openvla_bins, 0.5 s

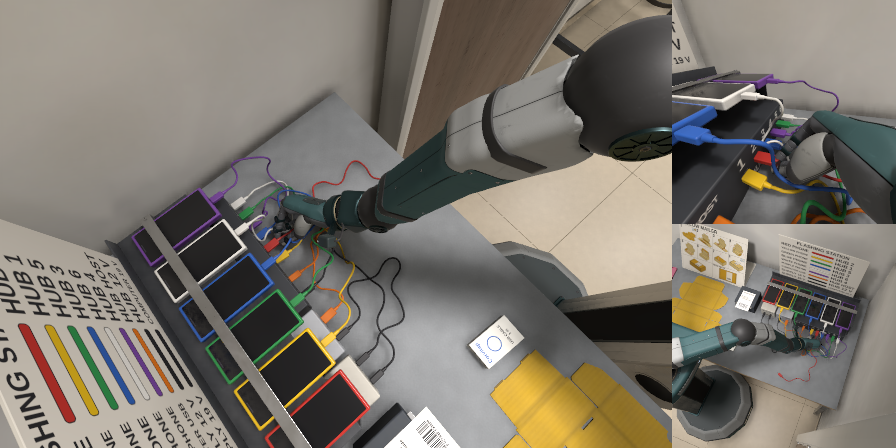R -111 26 715, -51 64 58, -62 -74 27, 0, tips 14 38 124, 16 56 126, 7 44 73. Base. Camera 719, -5 -31 -95

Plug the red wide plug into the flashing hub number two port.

128 129 128 128 128 128 21 128 123 128 127 136 128 128 128 129 128 128 128
